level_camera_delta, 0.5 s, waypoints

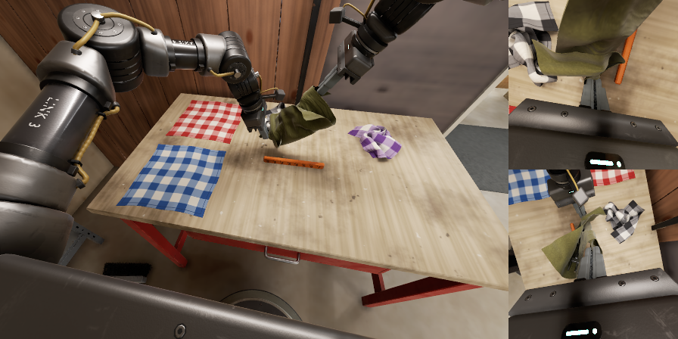R 182 258 492, -40 88 24, 21 -16 96, 2. L 38 442 523, 34 94 7, -16 13 -98, 2. Base. Camera 1339, 0 77 64, 100 0 0

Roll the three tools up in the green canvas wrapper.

R494492502502500503498 L500504500500500497498 B500500500
